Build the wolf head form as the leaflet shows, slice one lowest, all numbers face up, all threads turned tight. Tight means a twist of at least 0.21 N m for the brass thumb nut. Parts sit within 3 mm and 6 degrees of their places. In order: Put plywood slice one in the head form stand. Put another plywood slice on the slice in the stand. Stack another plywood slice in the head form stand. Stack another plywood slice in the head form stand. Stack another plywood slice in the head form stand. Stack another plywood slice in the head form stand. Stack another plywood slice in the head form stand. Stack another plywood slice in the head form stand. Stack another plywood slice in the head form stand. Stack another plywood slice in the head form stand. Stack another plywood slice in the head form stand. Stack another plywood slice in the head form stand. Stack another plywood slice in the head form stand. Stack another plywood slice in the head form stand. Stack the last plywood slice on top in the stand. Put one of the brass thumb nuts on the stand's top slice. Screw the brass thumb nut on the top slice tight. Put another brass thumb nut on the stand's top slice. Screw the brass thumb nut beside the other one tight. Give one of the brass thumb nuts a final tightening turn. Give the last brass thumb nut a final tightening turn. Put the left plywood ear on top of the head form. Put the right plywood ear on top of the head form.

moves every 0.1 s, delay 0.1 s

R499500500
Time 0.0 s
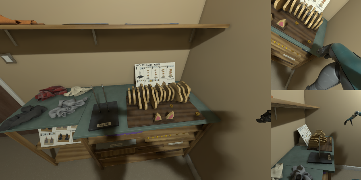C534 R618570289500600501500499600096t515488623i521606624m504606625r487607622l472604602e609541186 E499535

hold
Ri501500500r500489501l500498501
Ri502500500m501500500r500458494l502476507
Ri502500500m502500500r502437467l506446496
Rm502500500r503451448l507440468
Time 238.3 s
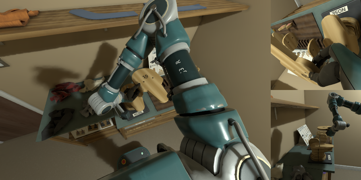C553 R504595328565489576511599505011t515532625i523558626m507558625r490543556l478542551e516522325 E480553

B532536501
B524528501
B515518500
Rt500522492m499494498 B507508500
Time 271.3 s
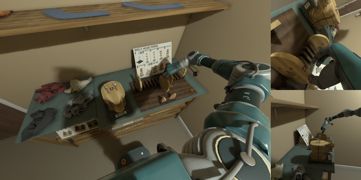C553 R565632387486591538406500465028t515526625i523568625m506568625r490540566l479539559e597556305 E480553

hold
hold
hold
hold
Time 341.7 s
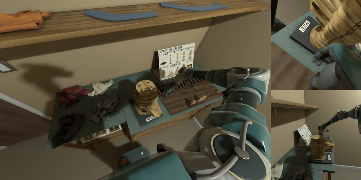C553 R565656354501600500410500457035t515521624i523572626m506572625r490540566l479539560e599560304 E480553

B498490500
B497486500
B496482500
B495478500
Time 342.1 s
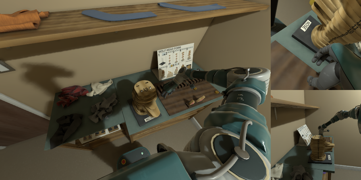C553 R565656354501600500410500457035t515521624i523572626m506572625r490540566l479539560e599560304 E480553

B495474500
B495471499
B494467499
B493464500
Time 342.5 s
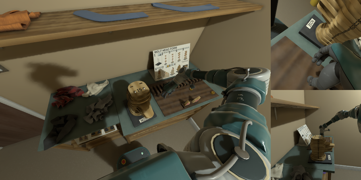C553 R565656354501600500410500457035t515521624i523572626m506572625r490540566l479539560e601560305 E480553

B492462500
B492460500
B491457500
B491455500
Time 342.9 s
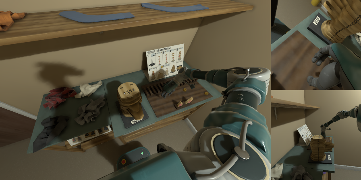C553 R565656354501600500410500457035t515521624i523572626m506572625r490540566l479539560e599560304 E480553

B491453499
B491452499
B490451500
B490451500
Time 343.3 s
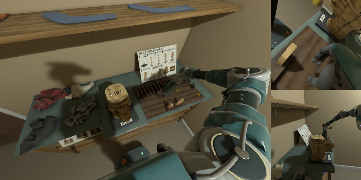C553 R565656354501600500410500457035t515521624i523572626m506572625r490540566l479539560e599560304 E480553

B490451500
B490451499
B490451500
B491451500
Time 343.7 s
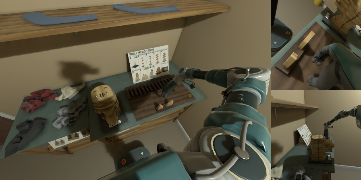C553 R564656354501600500410500457035t515521624i523572626m506572625r490540566l479539560e599560304 E480553

B491453500
B491455499
B491456499
B492458500
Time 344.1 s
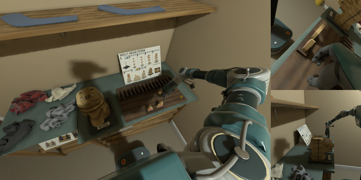C553 R564656354500600500410500457035t515521624i523572626m506572625r490540566l479539560e598560304 E480553

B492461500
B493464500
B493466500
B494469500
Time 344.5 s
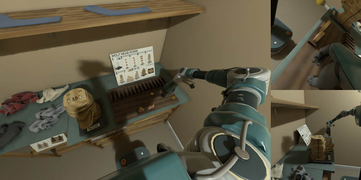C553 R564656354500600500410500457035t515521624i523572626m506572625r490540566l479539560e598560304 E480553

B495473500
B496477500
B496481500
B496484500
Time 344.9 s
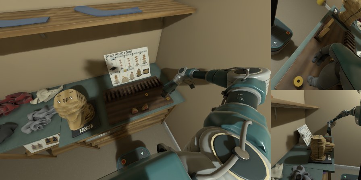C553 R564656354500600500410500457035t515521624i523572626m506572625r490540566l479539560e598560304 E480553

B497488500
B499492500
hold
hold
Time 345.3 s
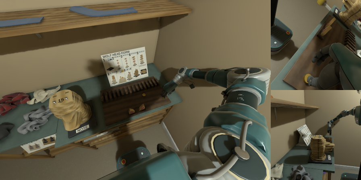C553 R564656354500600500410500457035t515521624i523572626m506572625r490540566l479539560e598560304 E480553

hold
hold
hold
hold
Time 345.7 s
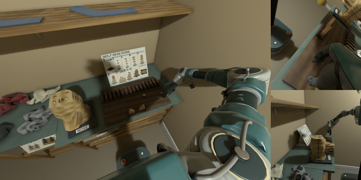C553 R564656354501600500410501457035t515521624i523572626m506572625r490540566l479539560e599560304 E480553

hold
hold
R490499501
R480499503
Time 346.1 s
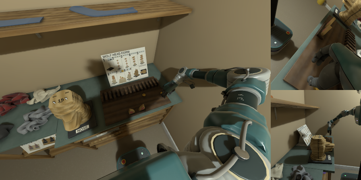C553 R565656354501600500410500457035t515521624i523572626m506572625r490540566l479539560e599560304 E480553

R469499505
R463499507
R457499508
R454499508e479502518
